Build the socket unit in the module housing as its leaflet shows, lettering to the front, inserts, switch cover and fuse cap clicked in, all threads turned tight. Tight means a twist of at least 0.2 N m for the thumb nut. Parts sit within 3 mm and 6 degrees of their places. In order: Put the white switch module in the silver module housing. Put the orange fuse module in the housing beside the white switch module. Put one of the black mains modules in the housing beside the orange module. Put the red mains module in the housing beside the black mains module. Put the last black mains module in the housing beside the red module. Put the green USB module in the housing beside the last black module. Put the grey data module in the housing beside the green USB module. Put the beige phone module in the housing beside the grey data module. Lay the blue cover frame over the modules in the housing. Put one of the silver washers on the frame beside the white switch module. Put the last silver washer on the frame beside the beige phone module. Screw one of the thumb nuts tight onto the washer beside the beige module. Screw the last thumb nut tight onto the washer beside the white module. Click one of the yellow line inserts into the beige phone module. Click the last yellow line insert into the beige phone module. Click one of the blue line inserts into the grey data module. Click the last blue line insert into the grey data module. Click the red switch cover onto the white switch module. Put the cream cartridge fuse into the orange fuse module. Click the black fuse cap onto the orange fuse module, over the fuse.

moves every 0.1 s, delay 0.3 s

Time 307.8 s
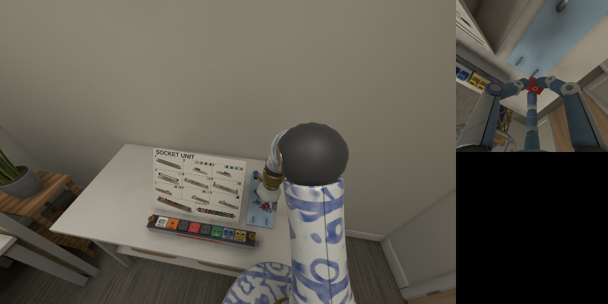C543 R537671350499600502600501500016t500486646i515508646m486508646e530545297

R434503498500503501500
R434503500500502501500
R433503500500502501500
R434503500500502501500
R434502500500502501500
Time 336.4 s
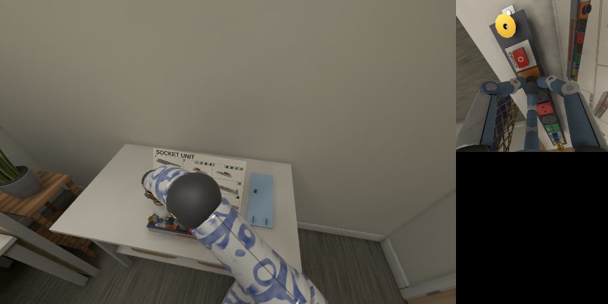C543 R441682340501600497586500551022t500481646i516509646m484509646e486571294

R500509499t500513494i484491491m515490492
R500507500t500514493i482490490m518489490
R500507501t500516492i481489489m520487488
R500506501
R501502501t500515493
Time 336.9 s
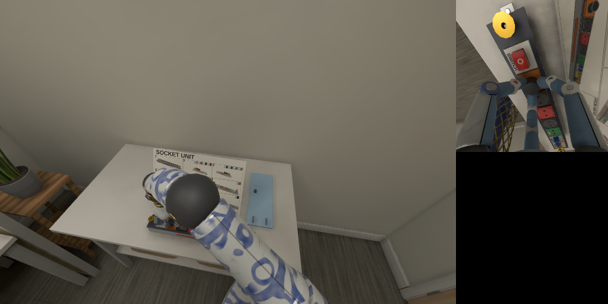C543 R441684340501600497586501551021t500481645i516509645m484509646e485572295

R501499501
R500497501
R500495500
hold
hold
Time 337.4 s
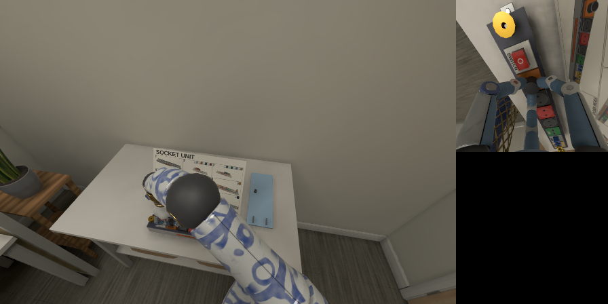C543 R442684340501600497586501551021t500481645i516508645m484509646e486571295

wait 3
Rt500508497i490495496m511494495
R500496501t500500499i499500500m501500500
Rt500499500i501500500m499500500
Rt500499499i501501499m499500499
Rt500498500i502501500m499500499
Rt500498500i503502500m498501499
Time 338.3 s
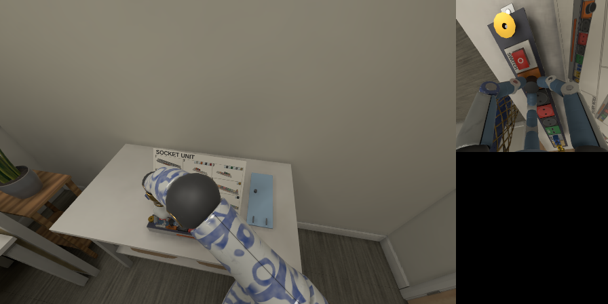C543 R441683340501600497586500551023t500480646i516509646m483510647e486571295

Rt500498500
Rt500499500i502501500
R501499499i502501500m498501500
R501497499t500499501m498501501
R500493500i502501501
R500490500t500499501
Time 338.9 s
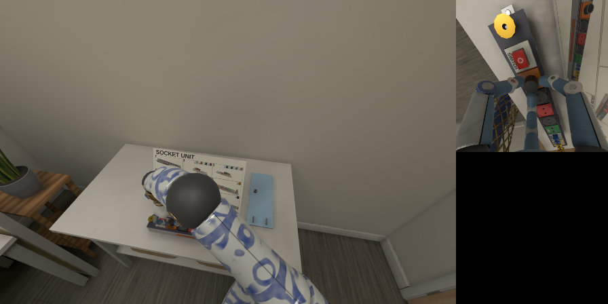C543 R441682340501600497586500551030t500477646i519511646m480511646e486571295

R500491500t500499500m500501500
hold
R501499500i500501500
hold
hold
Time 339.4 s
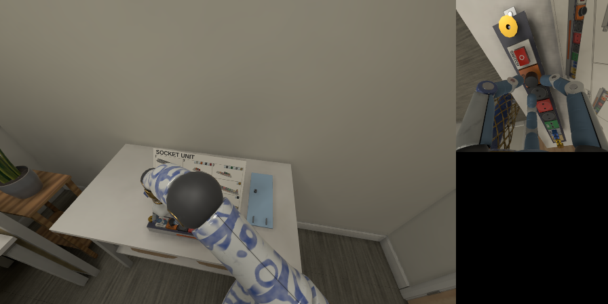C543 R441679340501600497586501551033t500475646i521512647m479512647e487569294

R500492498t500494500i505503500m495503500
R499483495t500492500i507504500m493504500
R499471492
R499462489m496502500
R499457488
R499459488
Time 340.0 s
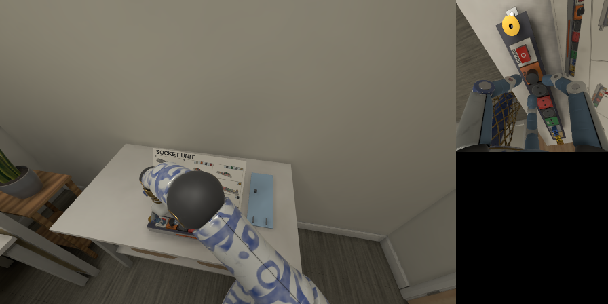C543 R442675339501600497586501551042t500470646i525515647m475515647e488567292

R499469491
R499480495
R499490497
R500496499
hold
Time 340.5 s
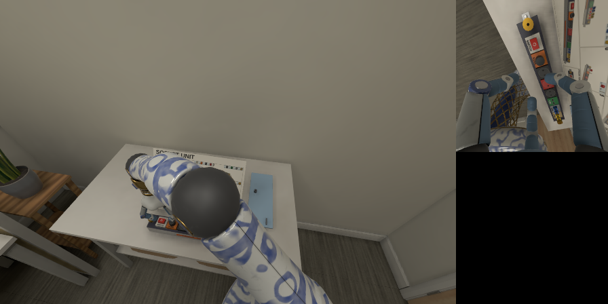C543 R441655333501600497586501551050t500467646i528517647m472517647e494556285

hold
R500500500
hold
hold
hold
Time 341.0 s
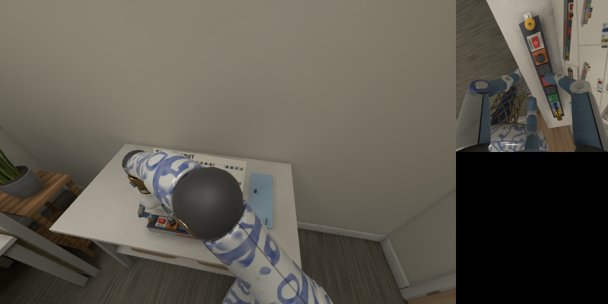C543 R441652333501600497586501551050t500467646i528517647m471517647e494555284

hold
hold
hold
hold
hold
